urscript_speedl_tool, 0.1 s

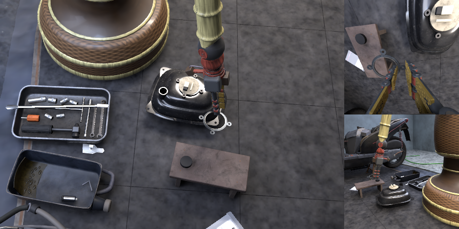R 222 1351 768, 19 96 -21, 25 15 96, 21. Camera 1579, 4 88 48, 100 -5 0

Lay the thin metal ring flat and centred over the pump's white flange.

speedl(in_tool([0.108, 0.157, -0.057, -0.05, 0.01, 0.27]), a=5)
rq_move(226)
